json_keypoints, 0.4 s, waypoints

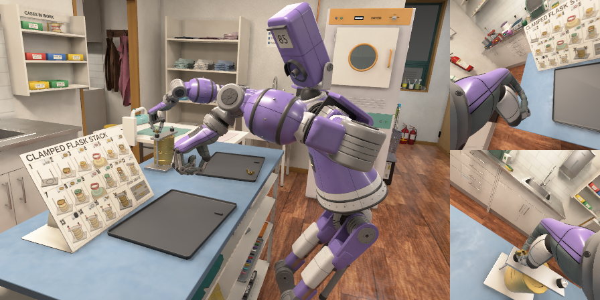R 698 -309 202, 0 0 -100, 95 -32 0, 5, tips 14 33 124, 16 60 125, 7 45 62, -11 43 56. L 467 392 244, 0 0 -100, -98 -21 0, 0, tips 17 -39 106, 19 -51 108, 7 -43 68, -10 -41 61. Base. Camera 386 1146 536, -1 -96 -28, -100 0 4
{"right": {"points": [697.8, -308.5, 322.2, 685.9, -304.8, 202.3, 709.5, -312.7, 202.2], "thumb": [14.1, 32.7, 124.3], "index": [15.6, 60.1, 125.2], "middle": [6.7, 45.3, 62.2], "ring": [-10.8, 42.8, 56.0]}, "left": {"points": [467.4, 392.1, 364.0, 457.6, 390.2, 244.1, 477.1, 394.4, 244.0], "thumb": [17.3, -39.2, 105.7], "index": [19.2, -50.9, 107.6], "middle": [6.7, -43.4, 68.1], "ring": [-9.8, -41.2, 60.8]}, "base": [0.0, 0.0, 0.000]}

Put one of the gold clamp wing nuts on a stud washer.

{"right": {"points": [696.9, -308.9, 321.2, 683.6, -304.6, 201.3, 710.0, -313.5, 201.2], "thumb": [14.1, 30.2, 124.5], "index": [14.9, 62.3, 125.6], "middle": [6.6, 45.3, 62.2], "ring": [-10.8, 42.8, 55.9]}, "left": {"points": [467.5, 391.9, 363.9, 457.6, 390.0, 243.9, 477.2, 394.2, 243.9], "thumb": [17.6, -40.7, 104.9], "index": [20.0, -49.2, 106.2], "middle": [6.6, -43.4, 68.8], "ring": [-9.8, -41.2, 61.5]}, "base": [0.0, -0.1, 0.000]}
